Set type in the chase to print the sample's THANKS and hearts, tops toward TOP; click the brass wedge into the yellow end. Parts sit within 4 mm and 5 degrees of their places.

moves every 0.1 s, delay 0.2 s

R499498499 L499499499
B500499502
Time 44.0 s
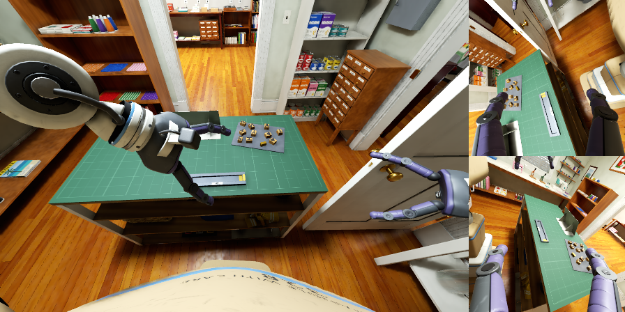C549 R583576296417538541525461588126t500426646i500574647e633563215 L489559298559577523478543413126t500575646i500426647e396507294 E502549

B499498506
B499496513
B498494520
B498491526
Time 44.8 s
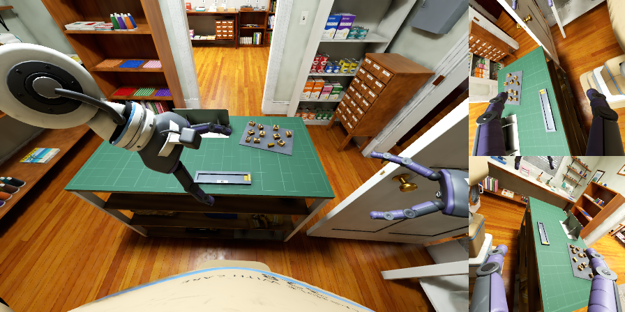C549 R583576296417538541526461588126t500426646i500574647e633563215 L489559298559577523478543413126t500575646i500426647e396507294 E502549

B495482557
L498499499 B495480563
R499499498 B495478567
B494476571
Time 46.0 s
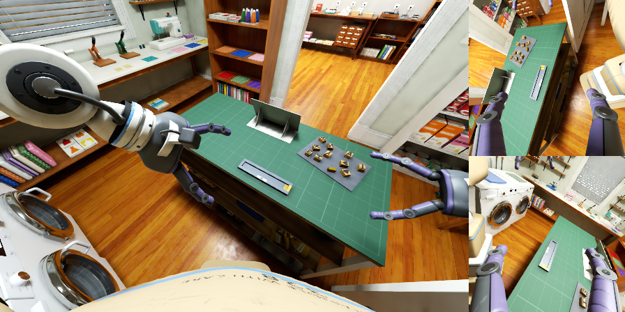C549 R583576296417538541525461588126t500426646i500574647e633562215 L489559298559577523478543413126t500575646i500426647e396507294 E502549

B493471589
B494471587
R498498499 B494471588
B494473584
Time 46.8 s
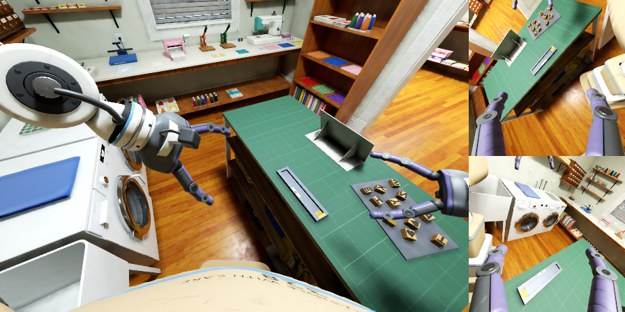C549 R583576297417538541525461588126t500426646i500574647e632562211 L489559298559577523478543413126t500575646i500426647e396507297 E502549

B494477569
B495478566
B495480561
B495482555
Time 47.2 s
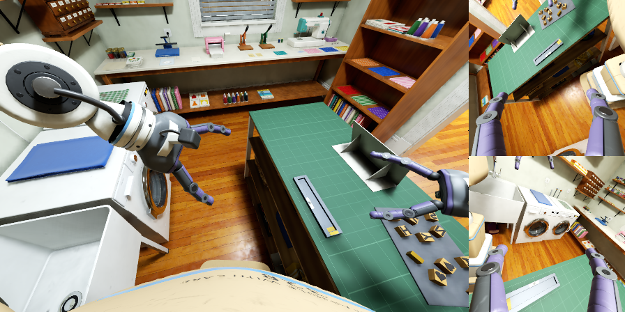C549 R583576297417538541525461588126t500426646i500574647e632562212 L489559298559577523478543413126t500575646i500426647e396507297 E502549

B496484548
B497486543
B497488537
B497490531
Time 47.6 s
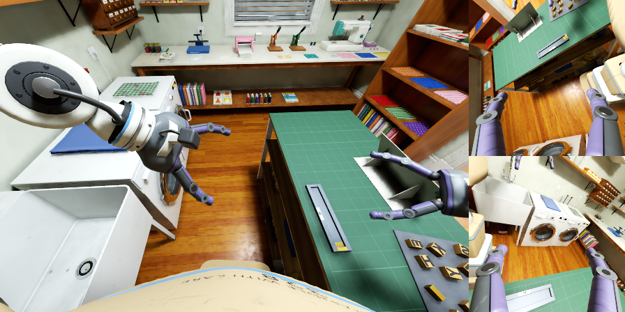C549 R583576297417538541525461588126t500426646i500574647e632563213 L489559298559577523478543413126t500575646i500426647e396507295 E502549

B498493524
B498494518
B499496511
hold
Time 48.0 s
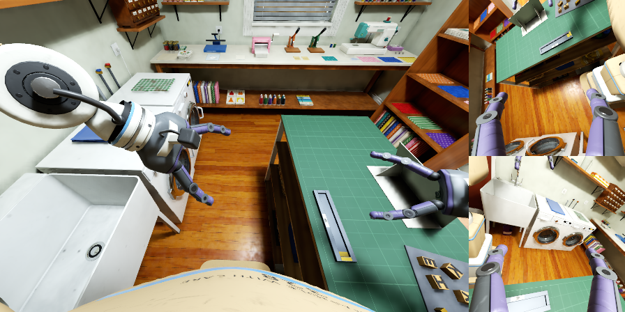C549 R583576297417538541525461588126t500426646i500574647e633563215 L489559298559577523478543413126t500575646i500426647e395507294 E502549

hold
hold
hold
hold
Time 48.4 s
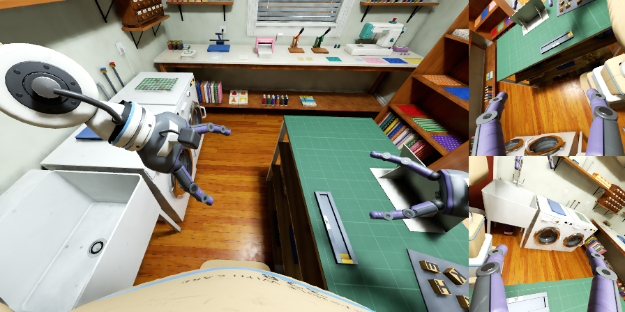C549 R583576296417538541526461588126t500426646i500574647e633563215 L489559298559577523478543413126t500575646i500426647e395507294 E502549

E498500
E483500
E456501
E422501
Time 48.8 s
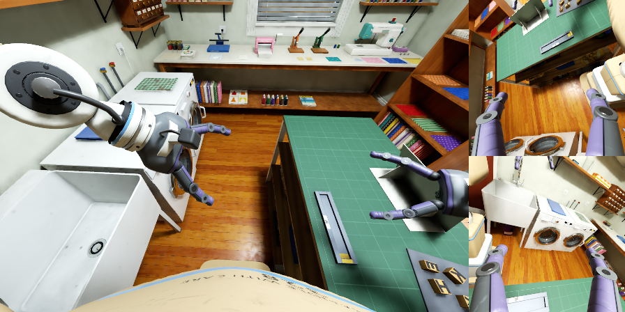C549 R583576297417538541525461588126t500426646i500574647e633563215 L489559298559577523478543413126t500575646i500426647e396507294 E502549

E390501
E365501
E350502
E346502
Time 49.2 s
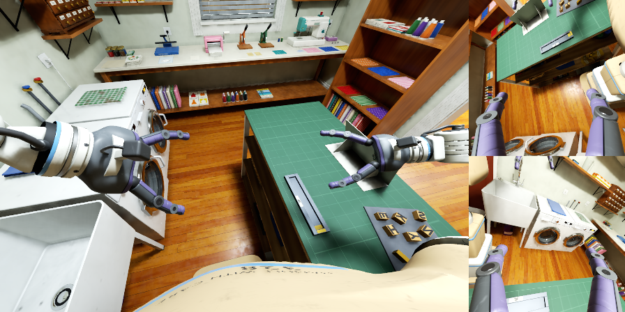C549 R557576321408538511495461592126t500426646i500574647e630563260 L467559291548577541507543410126t500575646i500426647e380507257 E483549

E352502
E372502
E399501
E435501
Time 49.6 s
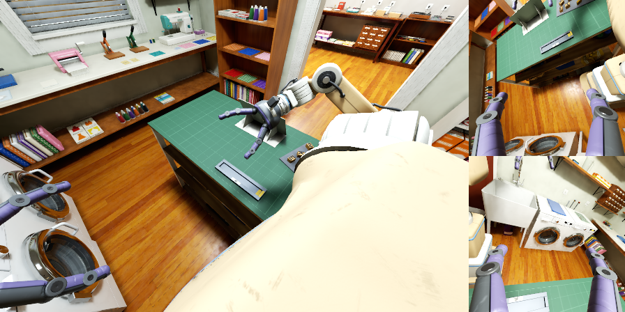C550 R491576338419538455442461571126t500426646i500574647e586562332 L436558261515577562559543432126t500575646i500426647e386506182 E447550

hold
hold
hold
hold
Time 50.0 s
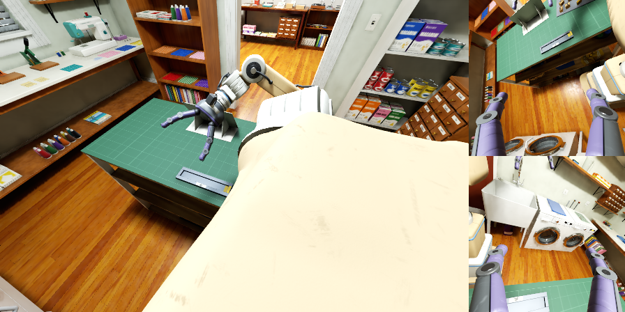C550 R461576332435538434425461552126t500426646i500574647e555562353 L430558243497577563576543451126t500575646i500426647e404506153 E431550

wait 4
R500499498502499502500
R498500497505496504500
R496502497509494506500
R495503497512492507500
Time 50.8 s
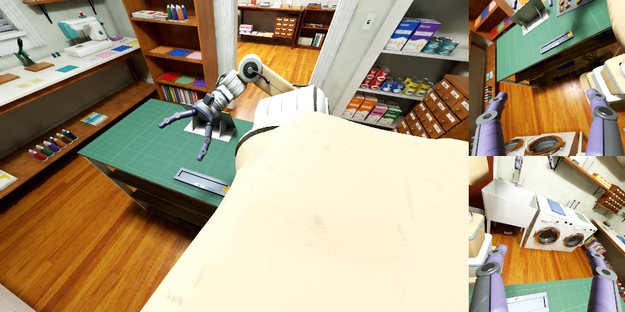C550 R460576331436538433424460551126t500426646i500574647e553562354 L430558242496577563576543452126t500575646i500426647e405506151 E430550

R494504497515490509500e489492509
R493506497517488512500e489491509
R493508498520485514500e488488510
R493510500524483515500e487483512
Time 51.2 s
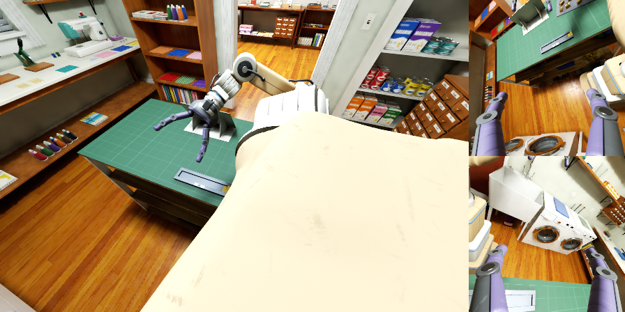C550 R457578330439542432424445534126t500426646i500574647e550559357 L430558242496577563576543452126t500575646i500426647e405506151 E430550

R493510502526482516500e487480512
R495512504527480517500e488478511
R496514507530477518500e487475511
R499515511531475518500e488473510
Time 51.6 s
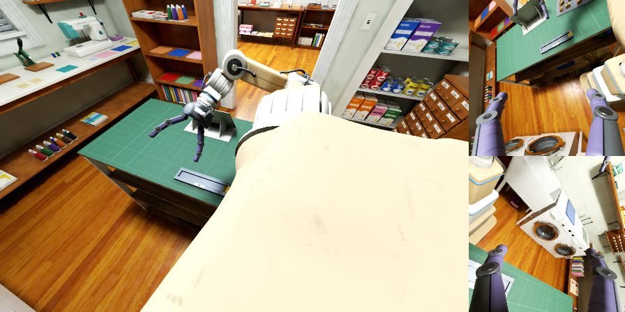C550 R454583331446551434434425495126t500426646i500574647e545553361 L430558242496577563576543452126t500575646i500426647e405506151 E430550

R501515517532473518500e489472508
R504515523534472517500e492468505
R508515529535470516500e495465504
R513513533535469514500e497466502
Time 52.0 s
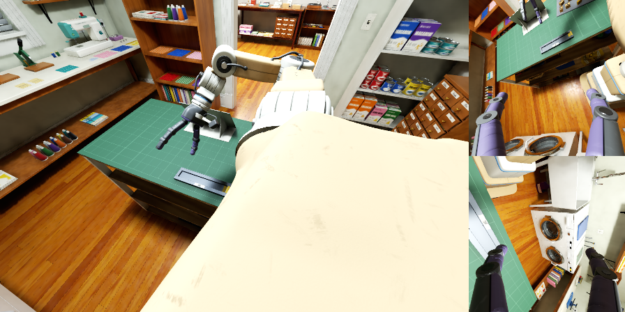C550 R453590336453566441467425443126t500426646i500574647e540543365 L430558242496577563576543452126t500575646i500426647e405506151 E430550

R517511539536468512500e499465500
R521507543535468510500e501463497
R527505547534468507500e505467495
R532501551534467505500e506469493
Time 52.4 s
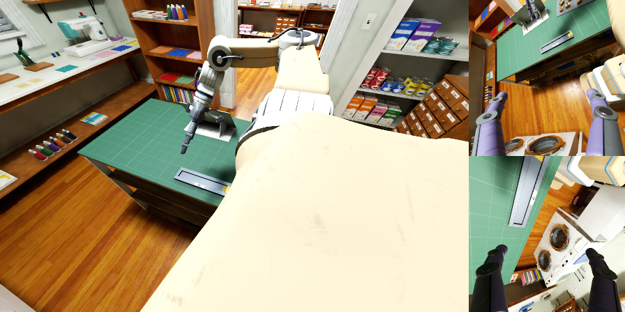C550 R457597351460582460514462409126t500426646i500574647e539529366 L430558242496577563576543452126t500575646i500426647e405506151 E430550

R536498551532469501500e508469491
R540495550530471498500e508472490
R546492551529472495500e509473488
R551490549526474492500e510477488
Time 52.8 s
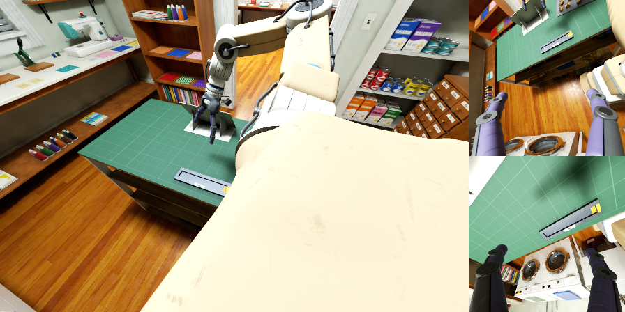C550 R469599373466593484557507418126t500426646i500574647e541515363 L430558242496577563576543452126t500575646i500426647e405506151 E430550

R555490546524476488500e509479488
R557488542521479486500e508481488
R557487536518482486500e508483488
R555486530515484486500e508485488
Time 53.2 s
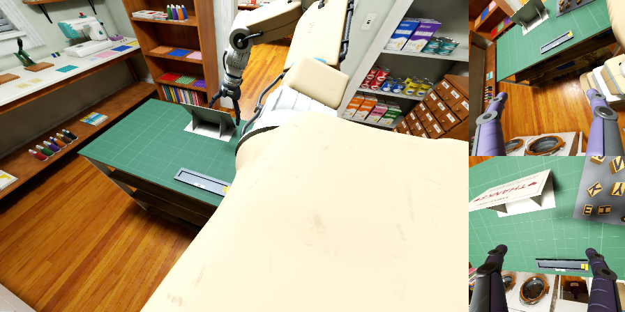C550 R487596393475597506582524447126t500426646i500574647e546504357 L430558242496577563576543452126t500575646i500426647e405506151 E430550

R551486525513486486500e507487489
R544487519510489487500e505490491
R538487514508491489500e504492493
R531489510506493491500e503494494
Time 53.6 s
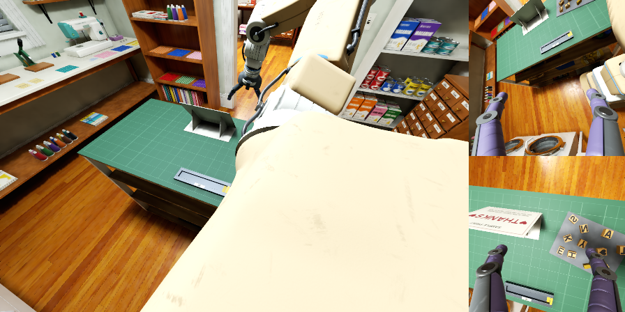C550 R513591410492596527597514479126t500426646i500574647e550498352 L430558242496577563576543452126t500575646i500426647e405506151 E430550

R521492506504496493500e502497496
R512495502502498496500e500499499
hold
hold
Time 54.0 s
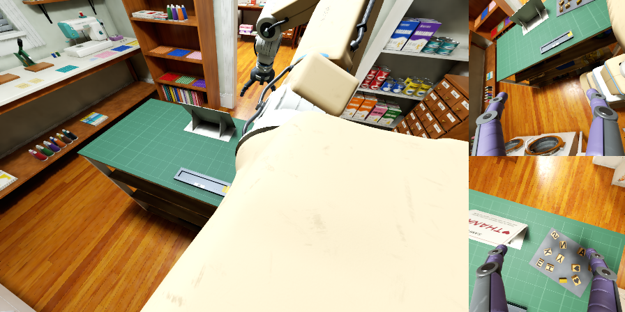C550 R526586415501594535599503490126t500426646i500574647e552495349 L429558242496577563576543452126t500575646i500426647e405506151 E430550

hold
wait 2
R501497498
R501497497
hold
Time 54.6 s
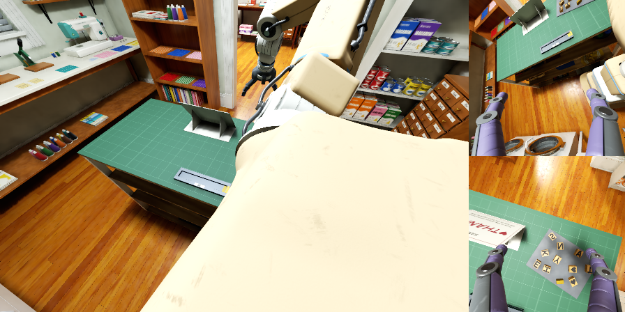C550 R527586415502593536600501490126t500426646i500574647e552495349 L429558242496577563576543452126t500575646i500426647e405506151 E430550

hold
hold
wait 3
R501502494501497499500
R501509488501492496500
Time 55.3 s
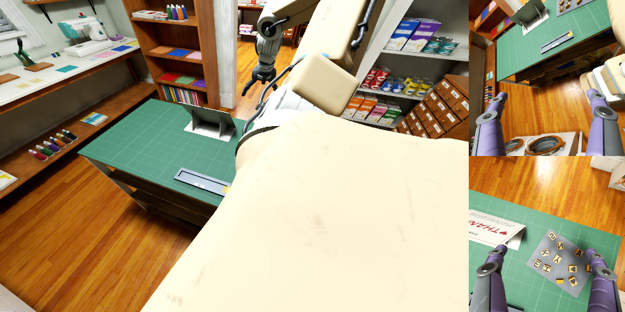C550 R527586415502593536600501490126t500426646i500574647e552494348 L429558242496577563576543452126t500575646i500426647e405506151 E430550

R501524477501483492500
R502537466500475488500
R502546458500469485500
R503549455500467483500
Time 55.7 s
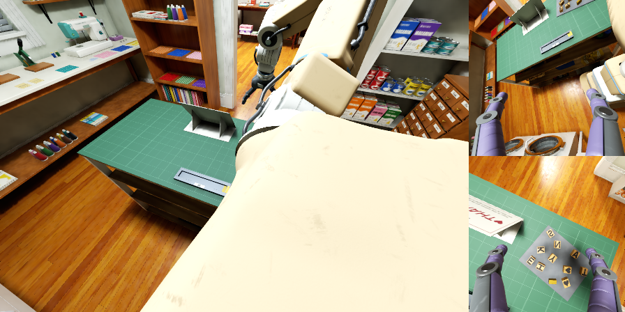C550 R527593409504593537600493507126t500426646i500574647e553495348 L429558242496577563576543452126t500575646i500426647e405506151 E430550

R503547457502469482500
R502543460503472482500
R501530471502480486500
R501517483501488492500
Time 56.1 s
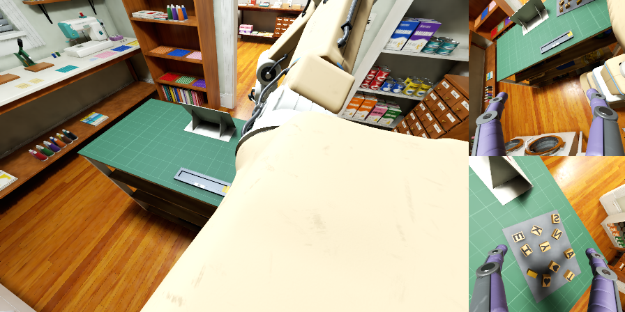C550 R528614392509591541582469549126t500426646i500574647e551500353 L429558242496577563576543452126t500575646i500426647e405506151 E430550

R501506492500495497500
hold
hold
hold
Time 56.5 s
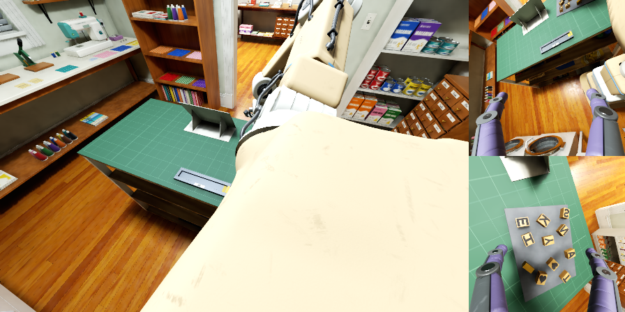C550 R528621385512589544569461561126t500426646i500574647e547508358 L430558242496577563576543452126t500575646i500426647e405506151 E430550

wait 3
R501499500
hold
hold
R501498498
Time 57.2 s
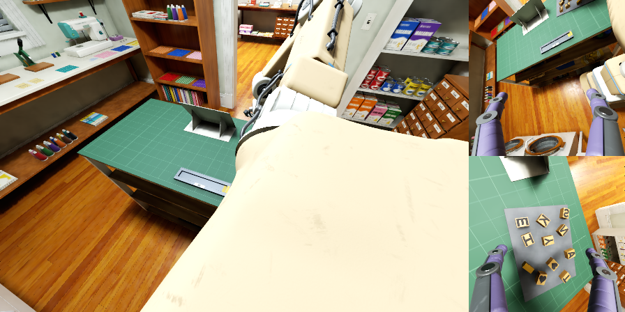C550 R529621386512589544569461561126t500426646i500574647e547508359 L430558242496577563576543452126t500575646i500426647e405506151 E430550

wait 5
Rt500512500i500488500
R502499498500502500500
R504501497500506501500t500511500i500489500
R506503495500510503500t500507499i500490499
R509505494500517506500t500506500i500489500
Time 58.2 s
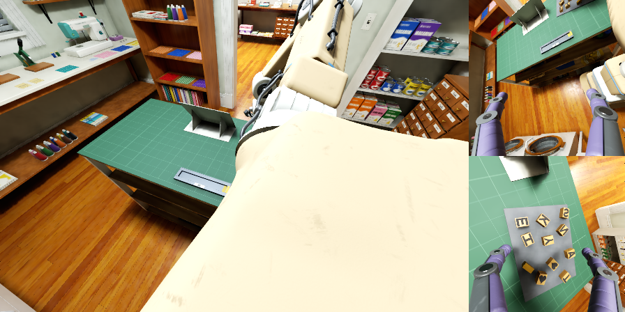C550 R529621386512589544570461560119t500432647i500567647e547509359 L429558242496577563576543452126t500575646i500426647e405506151 E430550

R512507492500523508500t500505500i500489500
R515509490500529509500t500506500i500488500
R516510489500532510500t500507500i500489500
R518512488501535511500t500508500i500489500
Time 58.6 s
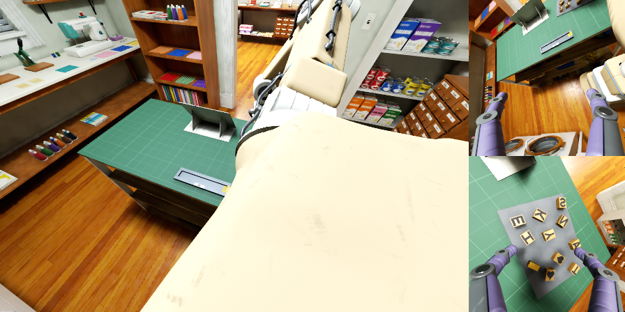C550 R532623384515590540585467542093t500443646i500552647e547510359 L430558242496577563576543452126t500575646i500426647e405506151 E430550

R518512488502535511500t500508500i500488500
R518512488503536510500t500508500i500488500
R518511488504536509500t500508500i500490500
R518512488504537507500t500508500i500495500
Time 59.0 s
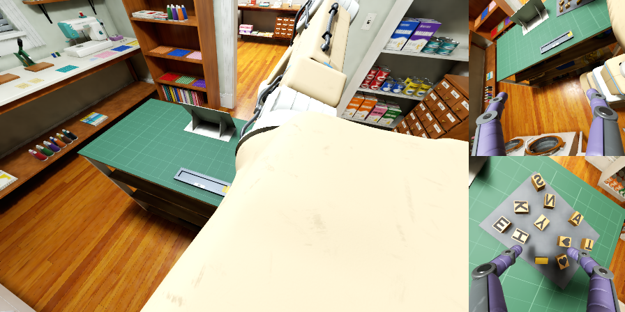C550 R539629379519592533598481496071t500452646i500540647e548512359 L429558242496577563576543452126t500575646i500426647e405506151 E430550

R517512489503536505500t500511500i500497500
R517512489503535504500t500504500
R517511488502536503500t500506499i500487497
R515510489502532503500t500505500i500499500
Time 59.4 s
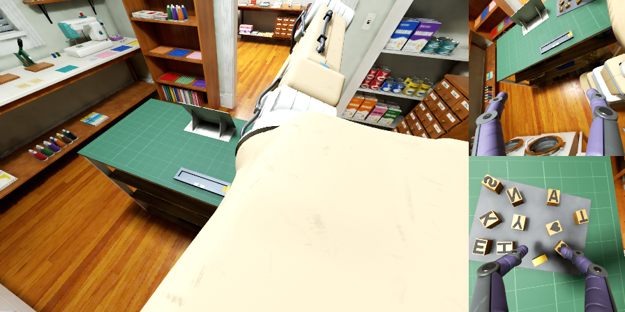C550 R546635375525593526584493447052t500462646i500531647e548516361 L429558242496577563576543452126t500575646i500426647e405506151 E430550

R513508491502528502500t500508499i500490498
R511506493502521502500t500503500i500505501
R508504495501515502500
R505502497501509501500
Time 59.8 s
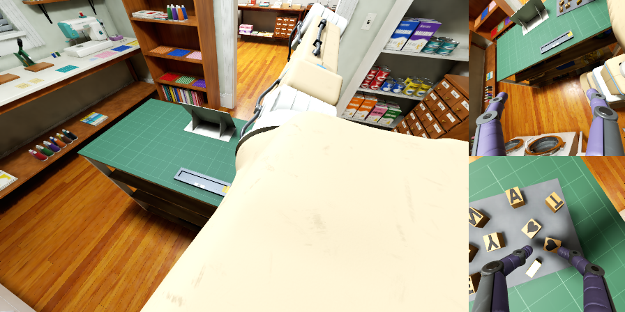C550 R552639371531594516552498414039t500470646i500525646e547520362 L429558242496577563576543452126t500575646i500426647e405506151 E430550

hold
R501499498500501500500
Ri500501500
hold
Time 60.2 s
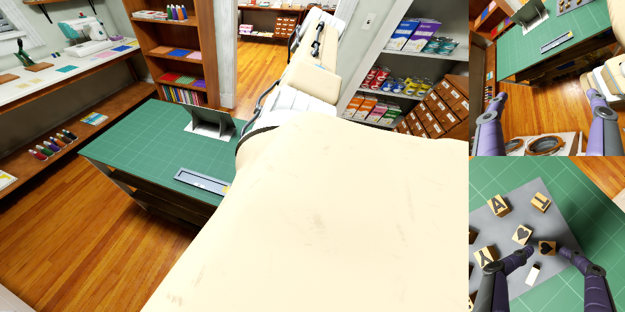C550 R555641369531594513538500408041t500470646i500528647e547521362 L429558242496577563576543452126t500575646i500426647e405506151 E430550

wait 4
R501501499
R501505499
R501510499
R501513499
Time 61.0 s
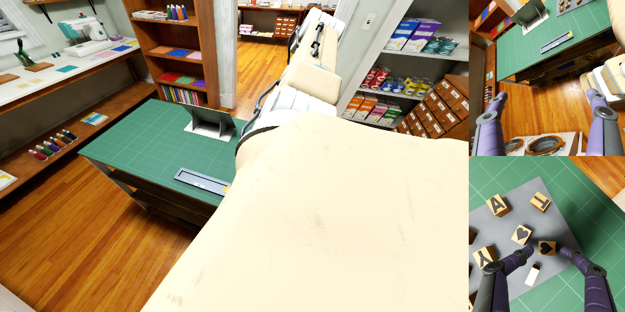C550 R555642369531594512538499407042t500470646i500529647e547521362 L429558242496577563576543452126t500575646i500426647e405506151 E430550

R501512498
R501508498
R501503498501500501500
R501500499
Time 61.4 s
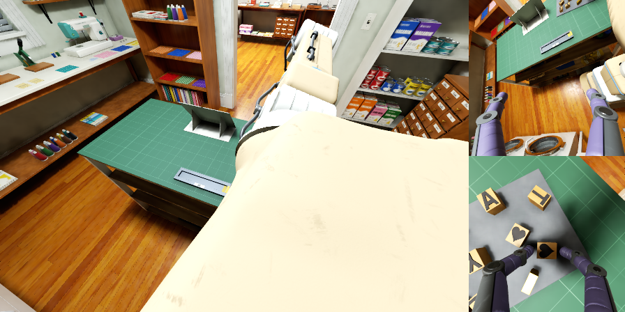C550 R555647369532594512538499407042t500470646i500529647e546526363 L429558242496577563576543452126t500575646i500426647e405506151 E430550

hold
hold
Rt500511500i500489500
Rt500506499i500491498
Rt500503500i500496500
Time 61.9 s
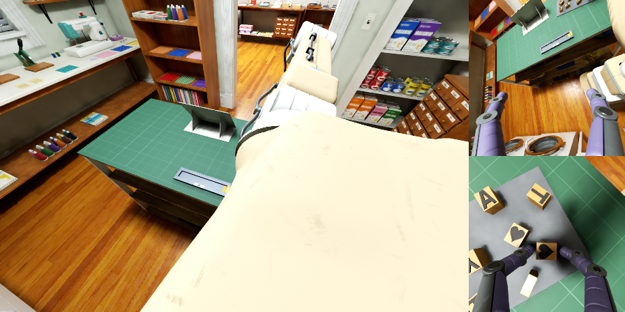C550 R555648369531594513538500407042t500471646i500529647e546527363 L429558242496577563576543452126t500575646i500426647e405506151 E430550

Rt500504499i500494498
Rt500516495i500480493
Rt500525490i500467485
Rt500526488i500463481
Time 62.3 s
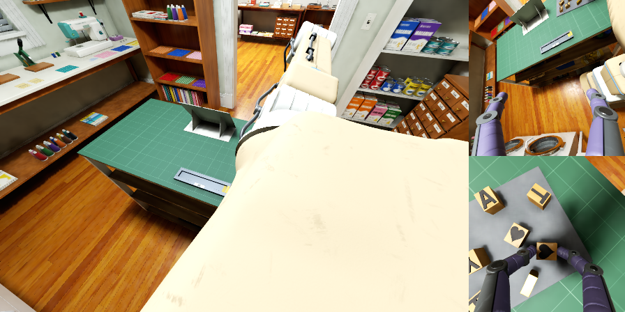C550 R555648369531594513538500407030t500476646i500523646e546527363 L429558242496577563576543452126t500575646i500426647e405506151 E430550

Ri500462481
Rt500525489
hold
hold
R500495499
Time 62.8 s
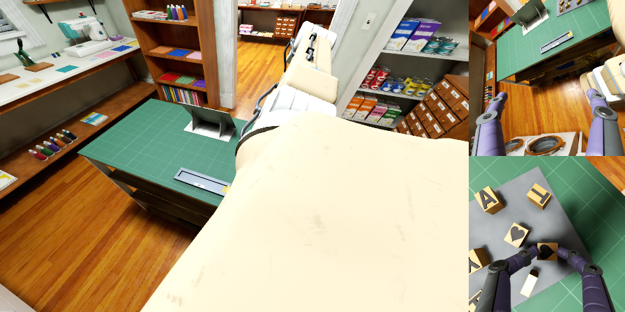C550 R555648369531594513538500407027t500479645i500523646e546527363 L429558242496577563576543452126t500575646i500426647e405506151 E430550

R500490499
R499482498
R497477497500498500500e506483495
R490476497500494500500e506484495
R483479496499489499500e503489497
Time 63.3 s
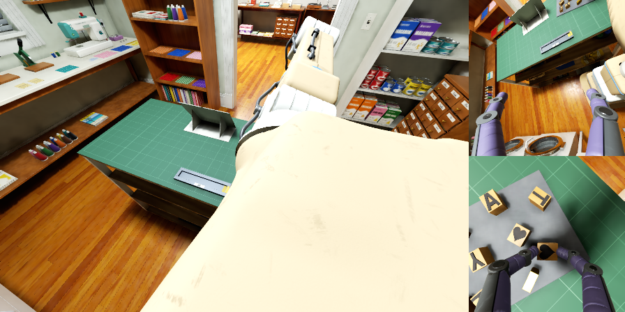C550 R555645369531594513538500407027t500479645i500523646e547524362 L429558242496577563576543452126t500575646i500426647e405506151 E430550

R471486494500482499500e498500501
R459493491500475500500e495510504
R447498489501468502500e493521506
R439499488502462503500
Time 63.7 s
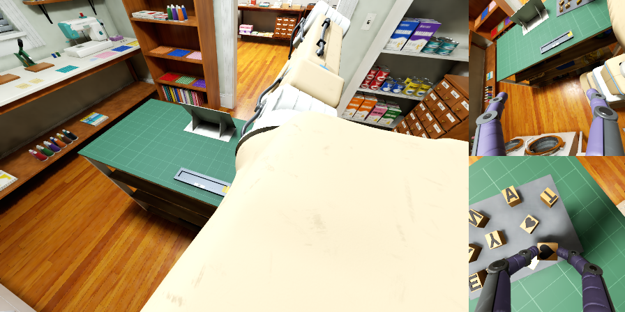C550 R549637368530594516548500412027t500479645i500523646e548519361 L429558242496577563576543452126t500575646i500426647e405507151 E430550

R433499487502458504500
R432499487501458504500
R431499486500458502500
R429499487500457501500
